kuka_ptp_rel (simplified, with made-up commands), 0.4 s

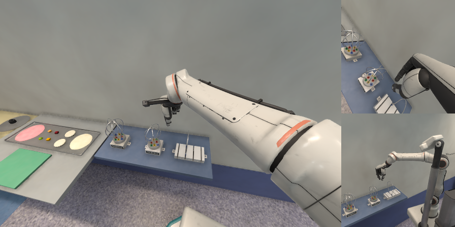R joints -47 -9 107 -24 53 1, 428 385 274, 1 -1 -100, 81 59 0, 0, tips 22 51 176, 23 82 178, 9 62 106, -14 57 94, -30 55 84. Torso joints 474. Base. Camera 19 191 691, 71 31 -63, 40 -92 0

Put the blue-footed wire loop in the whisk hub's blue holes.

PTP_REL {A1 9.72, A2 -0.79, A3 1.33, A4 21.75, A5 1.27, A6 -37.06}
GRIP(0.0)
